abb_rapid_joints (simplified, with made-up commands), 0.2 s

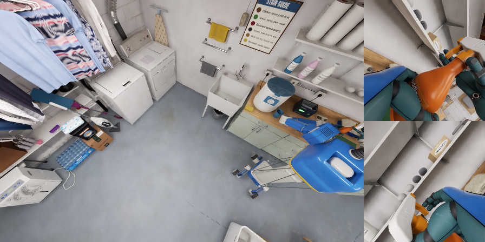R joints 26 26 -27 126 -157 39 -68, 539 45 1305, 16 98 8, 99 -16 -5, 72, tips 16 4 125, 21 91 125, 4 91 124. L joints 18 51 -35 121 45 -9 98, 522 33 1197, 5 -100 0, -100 -5 1, 62, tips 12 -10 125, 20 -92 126, 4 -82 125. Torso joints 769. Base. Camera -1177 547 2350, 27 40 -88, 84 -55 1
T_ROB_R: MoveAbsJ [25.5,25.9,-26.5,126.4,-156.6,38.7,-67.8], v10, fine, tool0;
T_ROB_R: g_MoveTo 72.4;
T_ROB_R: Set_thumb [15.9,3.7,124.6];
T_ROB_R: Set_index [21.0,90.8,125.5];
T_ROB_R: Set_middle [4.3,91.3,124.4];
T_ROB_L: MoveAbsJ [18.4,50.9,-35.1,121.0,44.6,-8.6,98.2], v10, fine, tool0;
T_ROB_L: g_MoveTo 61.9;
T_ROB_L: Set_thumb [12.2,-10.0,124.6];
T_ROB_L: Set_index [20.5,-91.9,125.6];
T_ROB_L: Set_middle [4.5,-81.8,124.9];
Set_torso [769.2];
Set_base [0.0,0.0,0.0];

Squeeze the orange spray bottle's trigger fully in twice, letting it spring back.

T_ROB_R: MoveAbsJ [25.4,25.9,-26.5,126.5,-156.6,38.7,-67.9], v10, fine, tool0;
T_ROB_R: g_MoveTo 67.2;
T_ROB_R: Set_thumb [15.3,5.6,124.7];
T_ROB_R: Set_index [21.4,87.8,125.6];
T_ROB_R: Set_middle [4.3,88.2,125.5];
T_ROB_L: MoveAbsJ [18.3,50.9,-34.8,121.2,44.5,-8.9,98.2], v20, fine, tool0;
T_ROB_L: g_MoveTo 47.2;
T_ROB_L: Set_thumb [17.1,-33.6,123.5];
T_ROB_L: Set_index [20.0,-71.7,126.5];
T_ROB_L: Set_middle [3.8,-76.8,123.5];
